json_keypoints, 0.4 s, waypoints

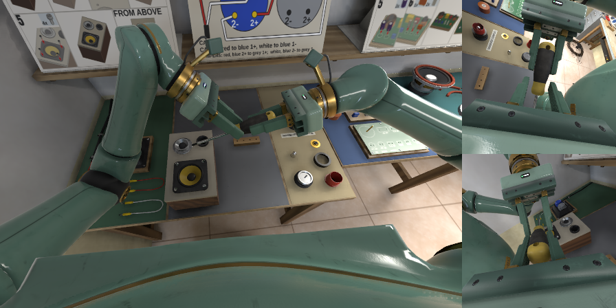R 368 -79 306, -3 94 -35, 95 -8 -29, 32. L 370 -39 300, -25 -71 -66, -96 7 28, 40. Base. Head -5 59. Camera 126 -6 596, 51 -4 -86, -9 -100 0
{"right": {"points": [371.9, -191.7, 347.9, 343.6, -77.2, 313.9, 392.8, -81.1, 299.0]}, "left": {"points": [399.2, 46.1, 379.8, 341.2, -36.8, 308.7, 398.3, -41.1, 292.2]}, "base": [0.0, 0.0, 0.000], "head": [-0.085, 1.036]}

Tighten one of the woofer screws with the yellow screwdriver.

{"right": {"points": [371.8, -192.2, 348.0, 358.3, -78.8, 309.7, 378.0, -80.3, 303.7]}, "left": {"points": [402.7, 56.7, 389.3, 344.8, -26.2, 318.2, 401.9, -30.5, 301.6]}, "base": [0.2, 0.6, 0.000], "head": [-0.074, 1.032]}
